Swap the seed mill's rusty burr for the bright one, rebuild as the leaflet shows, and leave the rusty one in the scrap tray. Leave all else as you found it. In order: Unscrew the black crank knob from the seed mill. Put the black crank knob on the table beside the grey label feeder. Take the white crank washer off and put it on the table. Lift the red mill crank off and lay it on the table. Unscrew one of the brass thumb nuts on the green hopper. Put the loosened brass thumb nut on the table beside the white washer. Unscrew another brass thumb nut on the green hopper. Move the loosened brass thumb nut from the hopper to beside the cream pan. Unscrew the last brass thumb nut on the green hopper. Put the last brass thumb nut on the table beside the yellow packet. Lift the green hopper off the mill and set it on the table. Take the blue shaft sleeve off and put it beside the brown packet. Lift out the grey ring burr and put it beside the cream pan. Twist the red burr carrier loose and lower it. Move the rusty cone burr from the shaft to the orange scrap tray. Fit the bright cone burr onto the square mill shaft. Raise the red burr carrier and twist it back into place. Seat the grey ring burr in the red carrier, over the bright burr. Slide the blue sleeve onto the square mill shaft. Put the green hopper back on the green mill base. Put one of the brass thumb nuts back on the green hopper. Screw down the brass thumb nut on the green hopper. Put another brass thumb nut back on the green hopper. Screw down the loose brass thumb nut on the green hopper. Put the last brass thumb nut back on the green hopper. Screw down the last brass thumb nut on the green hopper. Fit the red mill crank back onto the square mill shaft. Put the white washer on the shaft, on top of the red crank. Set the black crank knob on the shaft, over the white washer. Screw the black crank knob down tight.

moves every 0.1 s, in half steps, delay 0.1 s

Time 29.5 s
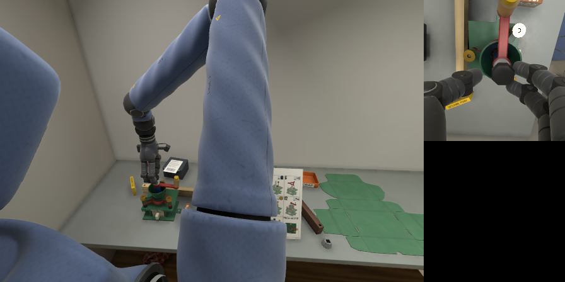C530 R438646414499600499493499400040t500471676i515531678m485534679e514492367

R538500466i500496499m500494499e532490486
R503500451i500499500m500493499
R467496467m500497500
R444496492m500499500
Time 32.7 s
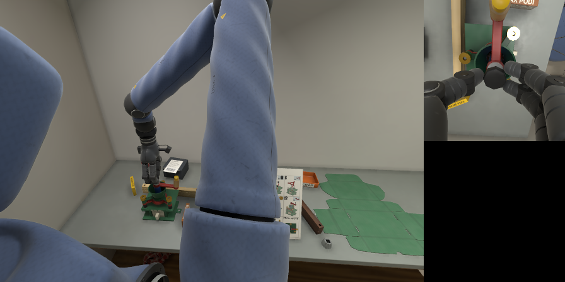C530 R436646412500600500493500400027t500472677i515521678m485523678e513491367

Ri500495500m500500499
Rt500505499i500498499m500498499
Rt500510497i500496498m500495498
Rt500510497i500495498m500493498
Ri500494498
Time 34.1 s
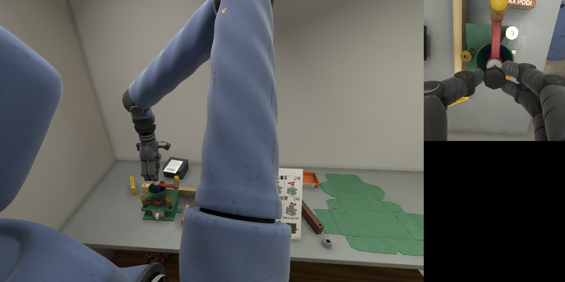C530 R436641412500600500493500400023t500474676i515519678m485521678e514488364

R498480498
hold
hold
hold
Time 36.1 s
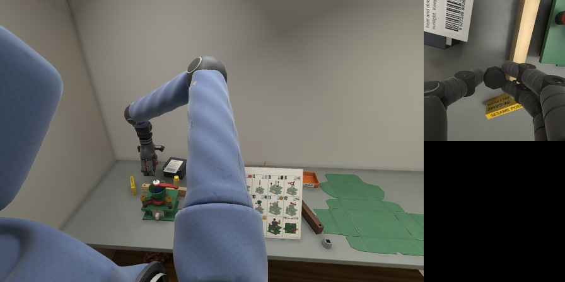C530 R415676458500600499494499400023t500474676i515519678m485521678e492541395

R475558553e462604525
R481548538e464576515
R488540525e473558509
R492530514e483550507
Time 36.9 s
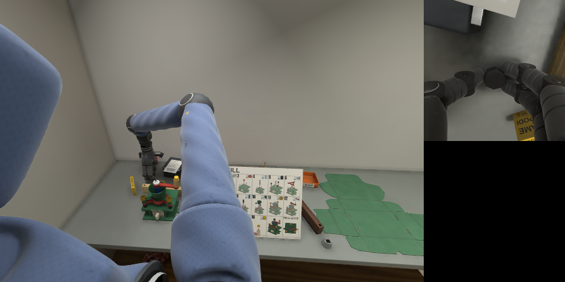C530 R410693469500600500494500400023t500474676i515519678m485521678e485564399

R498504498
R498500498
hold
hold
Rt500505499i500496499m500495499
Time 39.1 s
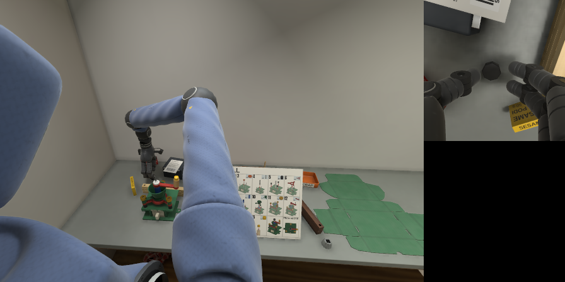C530 R411681466499600501494501400038t500469677i515529678m485530678e493553398

R532426431499500504500
R533430427499500504500e578446483
R533430425499498504500
R531428425497498505500
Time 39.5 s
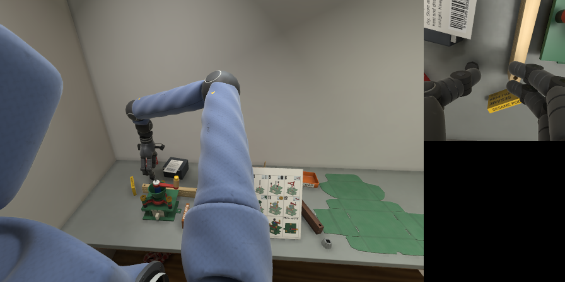C530 R419666451496600502494501400038t500469677i515529678m485530678e511540394

R531428425497500505500
R531430425497500505500
R531432425499498504500
R533434425499498504500e567460469
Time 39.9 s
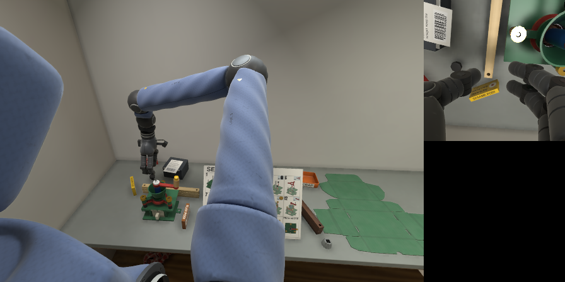C530 R426650435492600502494501400038t500469677i515529678m485530678e529530388

R533446425497500505500e563468470
R531468425
R526492434496500503500
R519508450
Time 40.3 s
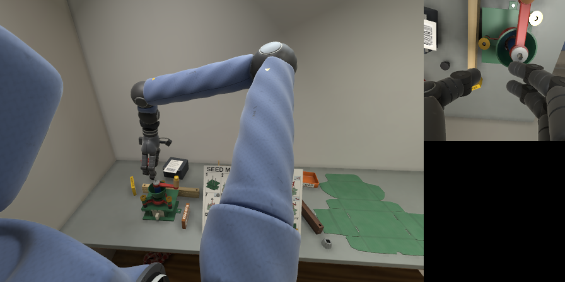C530 R433641418489599502494501400038t500469677i515529678m485530678e543525382

R512514465
R506512478498498500500
R502506487
R499502494500500500500
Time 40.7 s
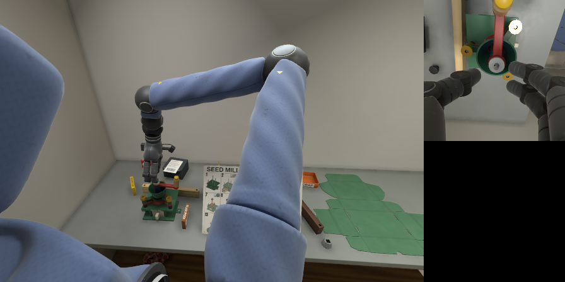C530 R436644412488599501495500400038t500469677i515529678m485530678e546527381

hold
R498498498
hold
R500502498t500505500i500495500m500494500
R500508498
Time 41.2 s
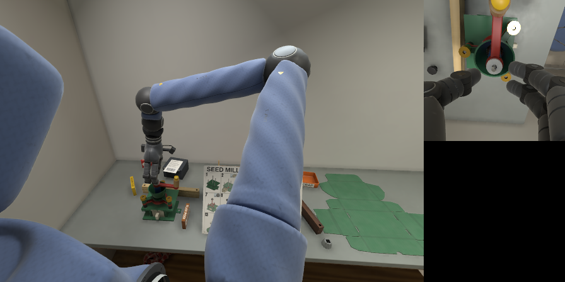C530 R436644411488599501495500400038t500469677i515529678m485530678e547528381

R498514498t500505500i500495500
R498518498t500504499i500497499m500497499
R498516498t500513496i500490497m500490497
R497512496t500504499i500497499m500496499
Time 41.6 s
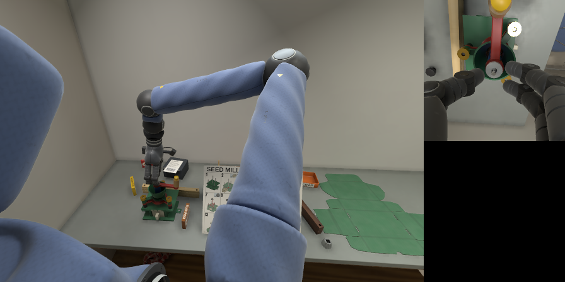C530 R437648411488599501495500400026t500475676i515524678m485524678e547530383

R497506496t500509497i500493498m500492498
Rt500494503i500504502m500504502
R496498499t500494502
hold
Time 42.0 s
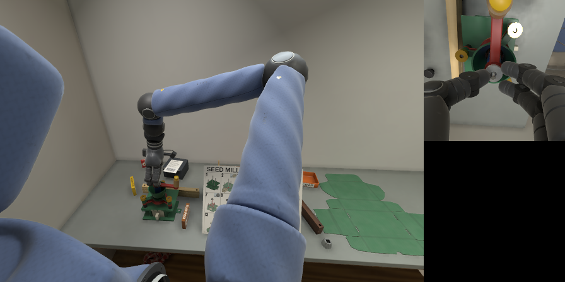C530 R436649411488599501495500400016t500481675i515520677m485519677e546531383

R498498498
Rt500504500i500495500m500495500
Ri500495500
Ri500495500m500494500
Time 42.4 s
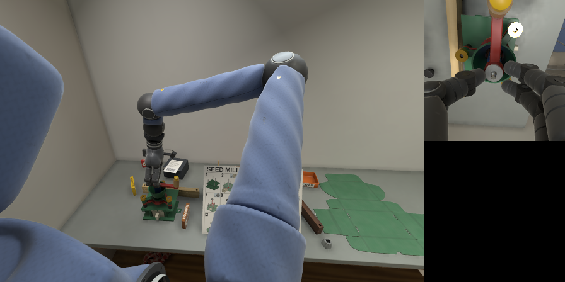C530 R436649411488599501495500400020t500478676i515521678m485520678e546531383

Rt500504500i500495500m500494500
Rt500504500i500495500m500494500
Rt500504500i500495500m500494500
Rt500504500i500495500m500494500
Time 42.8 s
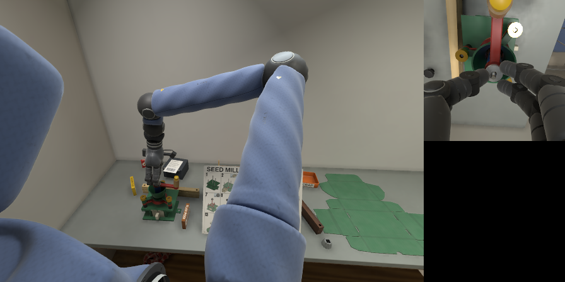C530 R436649411488599501495500400009t500483676i515515678m485513678e546531383

Rt500504500i500495500m500494500
Rt500499500i500495500m500499499
Rt500501500i500498500m500498499
Rt500514493i500490495m500488494
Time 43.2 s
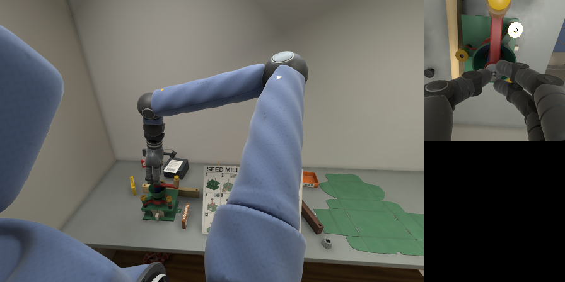C530 R436649411488599501495500400003t500484677i515510679m485510679e546531383

Rt500528485i500480489m500477489
Rt500528485i500479489
Rm500477488
hold
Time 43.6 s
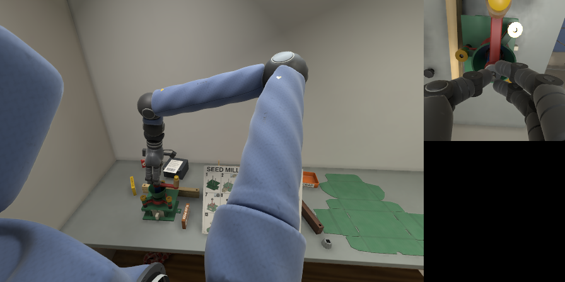C530 R436649411488599500495500400001t500486676i515509678m485509678e546531383

Ri500480490
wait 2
R494494499499500486500
R489488498499500476500e414458510
R487486498501500482500t500530483i500478488m500474486
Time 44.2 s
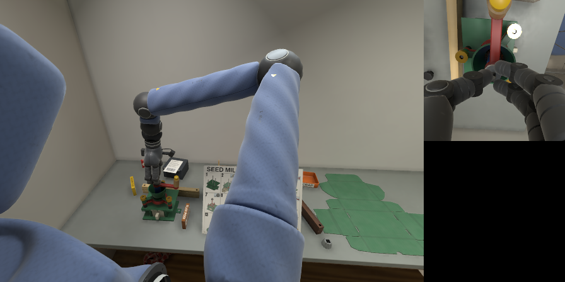C530 R436648411496600499495499400000t500486676i515509678m485509678e537526384

R493486497t500533480i500475486m500471484
R500482498t500536477i500472483m500469482
R500476498i500472484
R498476498t500532481i500475486m500472485
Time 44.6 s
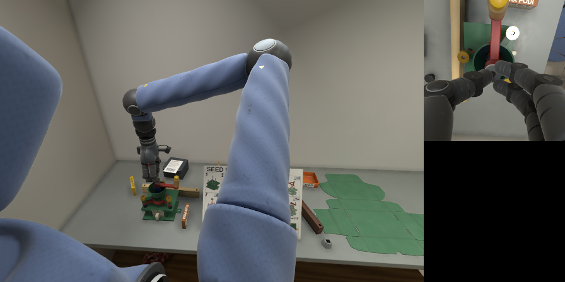C530 R436645411499600500495500400000t500486676i515509678m485509678e535523383

R496478499t500527485i500479489m500476488
R496486499t500526486i500480490m500477488
R498494498
hold
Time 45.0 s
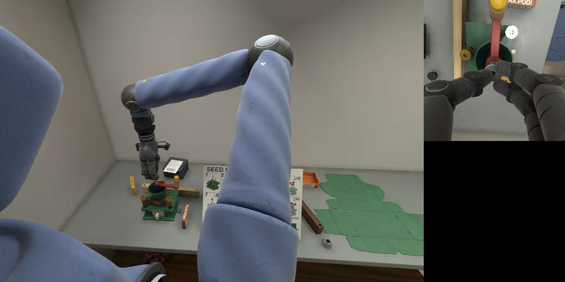C530 R435642411500600500495500400000t500486676i515509678m485509678e535521382

hold
R488496492
R475496484
R460502473
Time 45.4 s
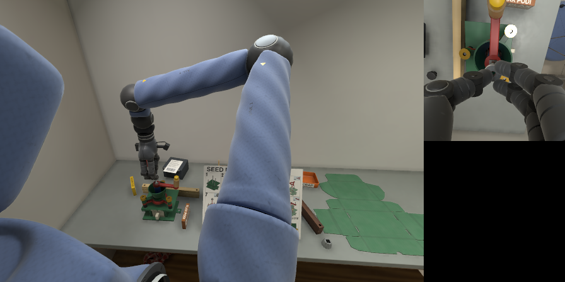C530 R433641410499600500495500400000t500486676i515509678m485509678e533521383

R449512465
R440536462
R438556461e442534527
R437568459
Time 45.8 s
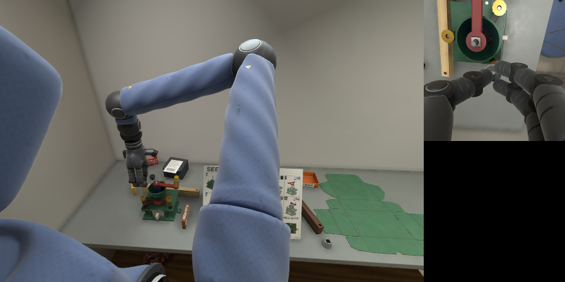C530 R421649402500600500495500400000t500486676i515509678m485509678e522526388

R437572457500502500500t500528485i500479489m500476488
R437576459t500531482i500476487m500473485
R440574461t500533480i500475486m500472484
R442574460t500536477i500472484m500469482e439554522
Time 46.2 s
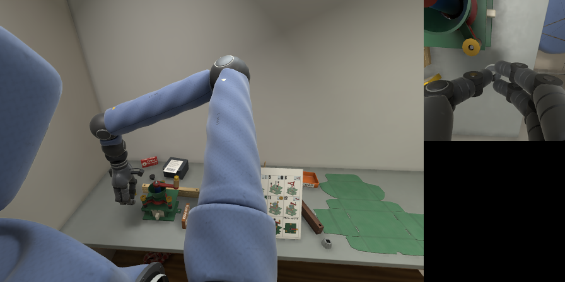C530 R408666393501600500494500400000t500486676i515509678m485509678e507538394

R442574460e436554518
R444572464e438558516
R451566467e443558513
R463556474500502502500e461546509
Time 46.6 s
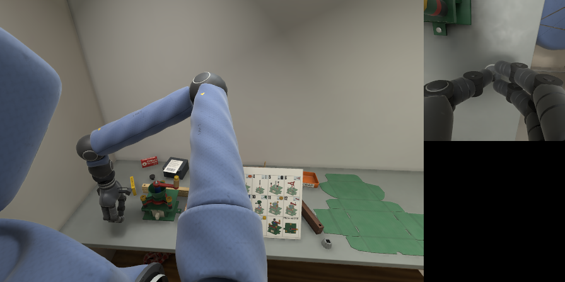C530 R396683385501600500494500400000t500486676i515509678m485509678e492549397

R474546482
R486534488
R492526491t500534479i500473485m500470483
R495520495t500530483i500477488m500474486
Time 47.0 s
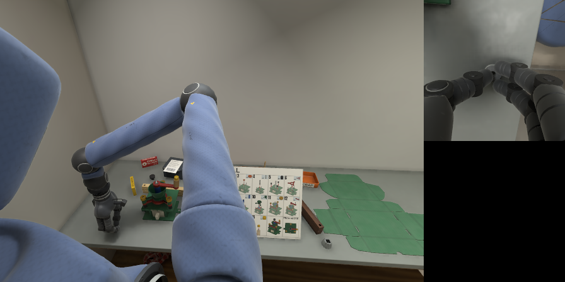C530 R392691383500600500493500400000t500486676i515509678m485509678e487556398

R497514496t500526486i500480490m500477488
R498510498
R498506498
hold
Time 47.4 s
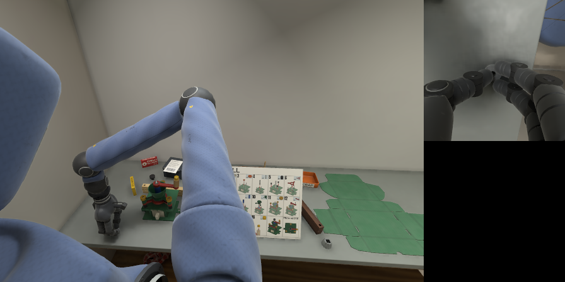C530 R391694383500600500493500400000t500486676i515509678m485509678e486558399

R500500498t500528485i500479489m500476488
Rt500531482i500476487m500473485
Rt500535479i500473485m500470483
Rt500536477i500472484
Rt500526485i500481489m500479488
Rt500507496i500498497m500498496
Rt500492500i500511500m500511499
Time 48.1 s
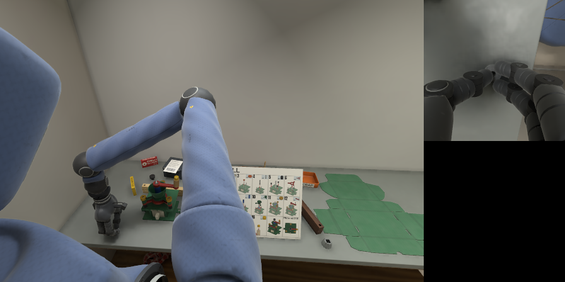C530 R392694383499600500493500400000t500487675i515510677m485509678e486558399

Rt500490501i500513501m500513500
Rt500487502i500514501m500514501
R500498498t500494502i500506501m500507501
Rm500502500
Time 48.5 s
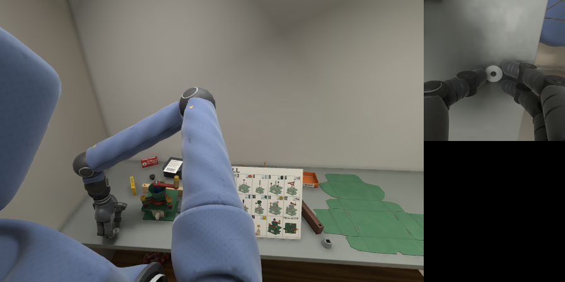C530 R392695383500600500493500400024t500476676i515523678m485523678e486558399

Rt500501500i500499500m500499500
R500492498
R502484500
R504472501
R511458502
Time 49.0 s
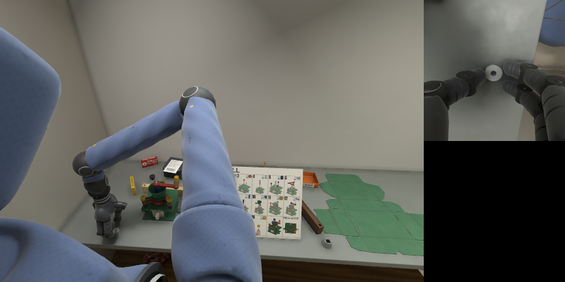C530 R392692383500600500493500400023t500477677i515522678m485522678e487556398

R526442509500500502500
R540432519
R554422526501498504500e579444487
R562418529501498504500e590440483
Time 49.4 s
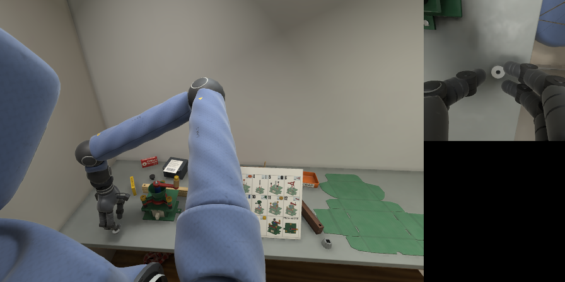C530 R399679386498600500493500400022t500477677i515522678m485522678e500546396

R565418531499500504500e596446480
R565418532499500504500
R567418532
R567422532500500502500
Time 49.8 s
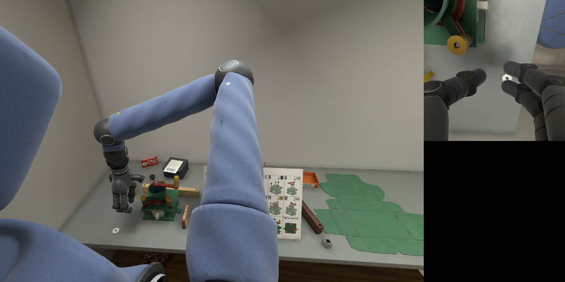C530 R414661394494600500494500400022t500477677i515522678m485522678e521534391

R569424534501498504500
R572428535499498504500e592462460
R576438538499500504500
R581454540
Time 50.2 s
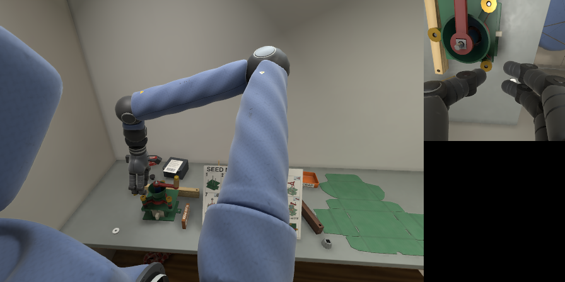C530 R430645402490600500495500400022t500477677i515522678m485522678e543525382

R576478539500500502500
R565500532500498502500
R543520522
R522530510500500500500
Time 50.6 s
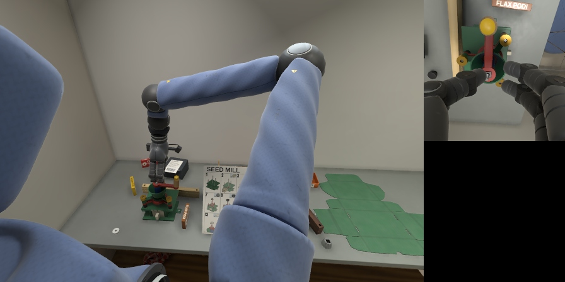C530 R446642410488599500496500400022t500477677i515522678m485522678e556527377

R507528503e509516502
R500518500
hold
hold
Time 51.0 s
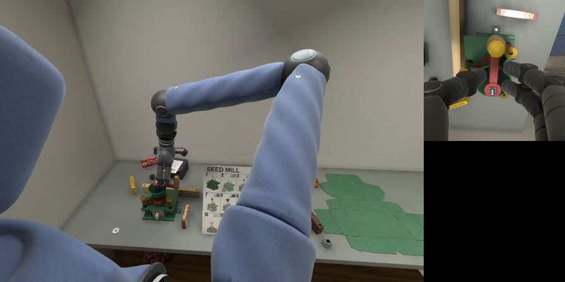C530 R448647411488599500496499400022t500477677i515522678m485522678e557529378

hold
hold
R498508498
R498518498
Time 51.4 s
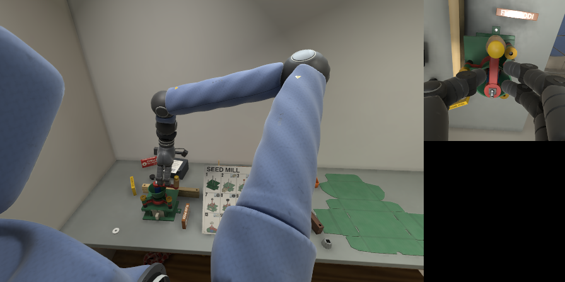C530 R448648411488599500495500400022t500477677i515522678m485522678e557530378

R498526498
R498526498
R498520498
R498512498
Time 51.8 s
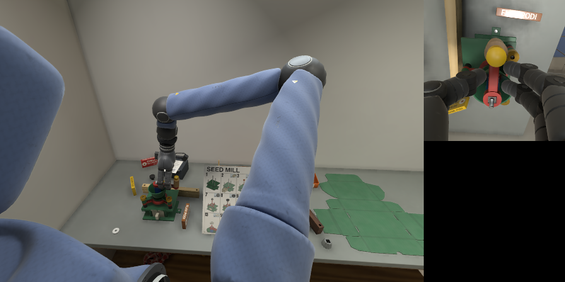C530 R448654411488599500495500400022t500477677i515522678m485522678e557534380

R498506498
hold
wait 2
Rt500505500i500495500m500496500
hold
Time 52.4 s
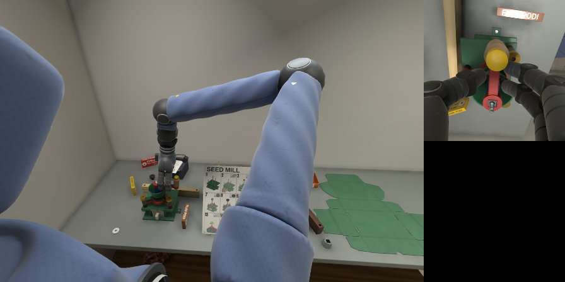C530 R448655411488599500496500400021t500477676i515521678m485521678e557534380

Rt500505500m500496500
Rt500505500i500495500m500496500
Rt500501500i500495500m500496500
Rt500499500i500500499m500499500
Rt500515494i500489496m500490496
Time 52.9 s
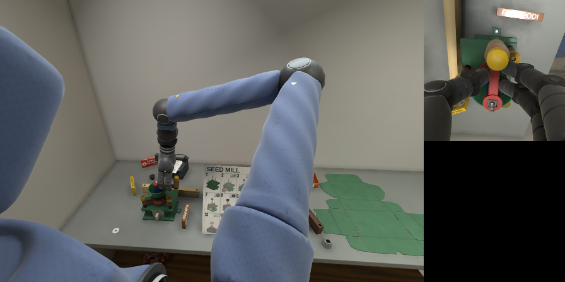C530 R448655411488599500495500400013t500481677i515516679m485517678e557534380

Rt500530485i500479491m500480491
Rt500539476i500471485m500471485
Rt500537477i500471485
R495496497500500492500t500534479i500469484m500470485
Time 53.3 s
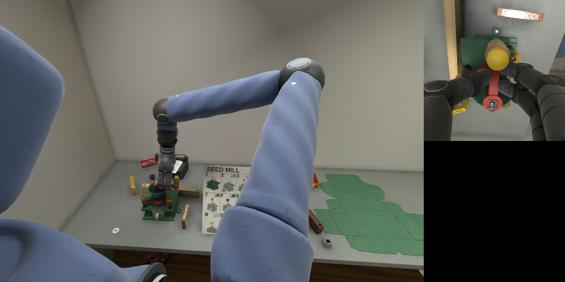C530 R448654411488599500495500400000t500492672i515511676m485512676e557534380

R491496498500500480500t500527483i500477488m500478489
R489490498500500478500t500528483i500476488m500477489
R494488499499500486500t500528482
R500478498
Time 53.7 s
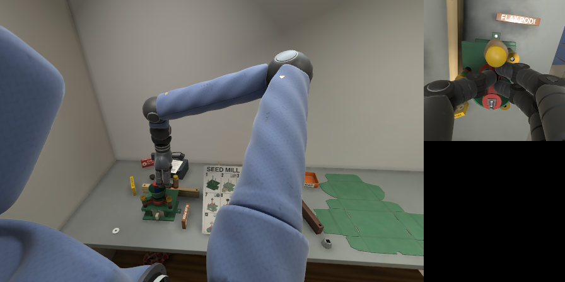C530 R448653411499600500496500400000t500492673i515510676m485510675e546528382

R500464498
R499458496e502472487
R495460497
R496472499
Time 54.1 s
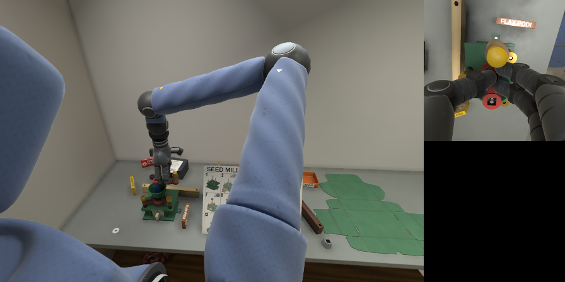C530 R448646411500600500496500400000t500492673i515510676m485510675e545523380

hold
R498496498
hold
hold
